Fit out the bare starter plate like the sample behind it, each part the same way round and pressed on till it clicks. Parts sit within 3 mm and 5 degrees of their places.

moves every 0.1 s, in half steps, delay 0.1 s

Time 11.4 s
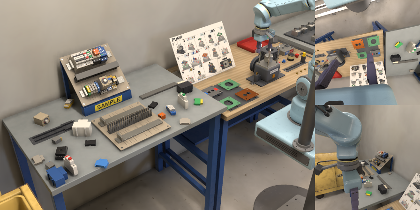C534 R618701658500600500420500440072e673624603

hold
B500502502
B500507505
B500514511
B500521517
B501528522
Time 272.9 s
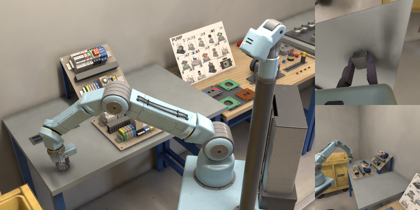C534 R394772540500600501420501441027e462676526

hold
hold
R500502500500500500511
hold
hold
hold
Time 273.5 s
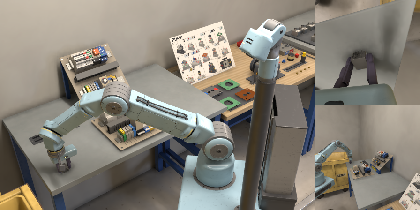C534 R394773540500600501420501441037e461677526

R498490499498500499500
R494468498499500497500
R494458498495500496500
R497464497490498492500
R499478502487498489500
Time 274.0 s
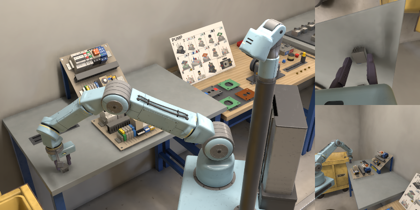C534 R393768539502600499420501441038e462675526

R499486502485500490500
R500490500483500489500
R499492502480498486500
R497494501480498484504
R499496502483500487500
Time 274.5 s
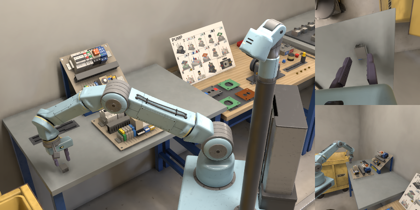C534 R393763540513598485420501439038e460680533

R500500500485500488500
R499502502483500487500
R497506501478498485500
R499510502475498482500
R499514502475498482500
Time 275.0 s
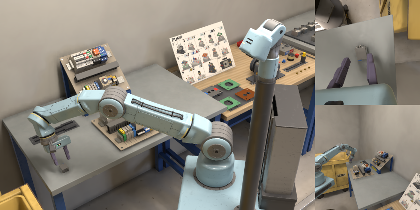C534 R393763540526592469421501439042e456691540

R499514502480500486500
R500508500486500491500
R500504500
R500502500
hold
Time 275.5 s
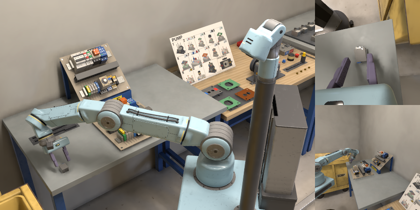C534 R393766540536582456421501438042e453708545

hold
hold
hold
R501512496500502500500
R505522493500504500500
R505528493500504500500
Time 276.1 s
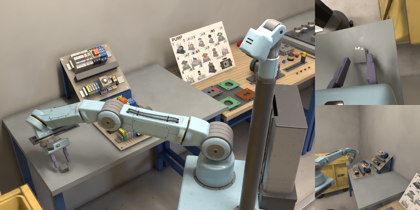C534 R393768540535582455421501439042e453707545

R505528493
R505520498500502500500
R506506502
hold
hold
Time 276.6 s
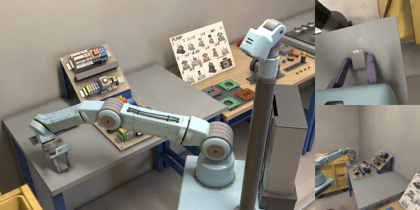C534 R394772539534582454420501441042e453706545

R502502501501500498460
R502502501501500498460
R502502501502500501460
hold
hold
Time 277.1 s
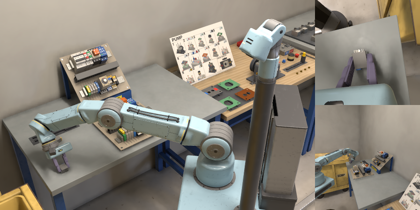C534 R395772539534582455419501441028e453705545

hold
R502498501
R509486505499496504500
R518470513496494511500
R531472525494490521500
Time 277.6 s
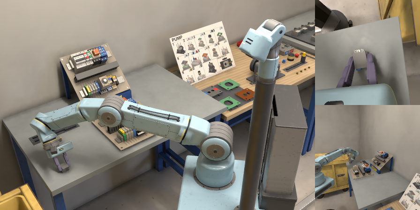C534 R396770540533583455421499439027e454703545

R546482532494484528500
R553490535493482529500
R553490535494482532500
R552490537494482532500
R552488537497482531500
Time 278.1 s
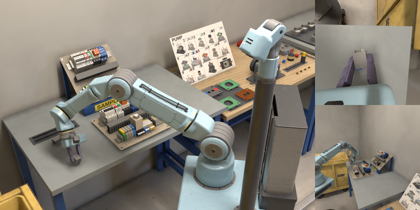C534 R408766549517586453434474429027e465679553

R552486539497482531500
R552484537497480531500
R552480537499480532500
R550476536501482532500
R552472537501482532500
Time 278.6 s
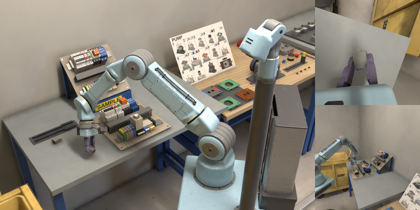C534 R422762559500588452459456420027e480664565

R552470539501482532500
R552468537501482530500
R552468537501482530500
R552468537503482531500
R552468539505482532500
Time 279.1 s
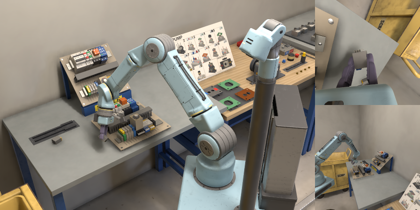C534 R437754569482585451488448415027e499653575

R552466537505482532500
R552468537505484532500
R552468537507484533500
R552466537507482533500
R550468536508482531500
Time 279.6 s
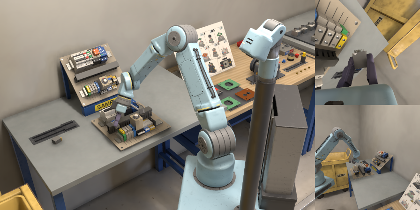C534 R451744580464579451517454413027e521647582

R550468536510484531500
R551468534510486531500
R552468537510486531500
R552468539510486531500
R552470539511486532500
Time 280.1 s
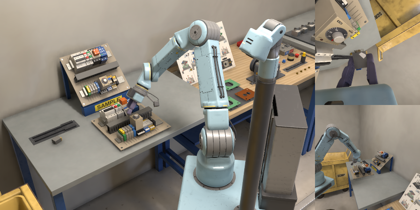C534 R465735590449571451541471414027e542644585

R552482537513486533500
R549500534514488531500
R543532529510490525500
R532562523507492520500
R521580519506494513500
